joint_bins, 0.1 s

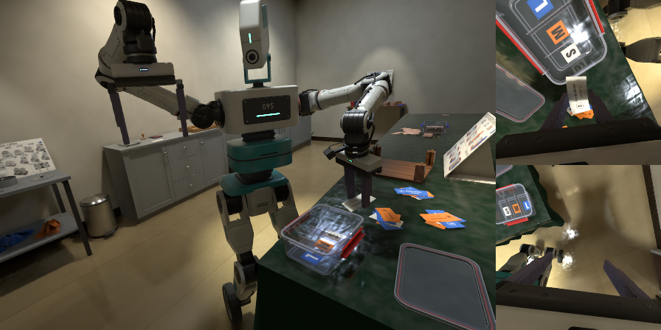R joints -3 119 27 100 -56 105 -157, 347 -413 378, 0 0 -100, 0 -100 0, 128. L joints 102 20 -112 86 102 -87 -29, 470 144 115, -10 22 -97, -99 1 10, 49. Torso joints 327. Base. Camera 970 -407 464, -89 33 -30, 37 93 -8

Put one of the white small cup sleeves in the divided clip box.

128 128 128 128 128 128 128 255 124 114 132 113 129 120 92 79 128 128 128 128
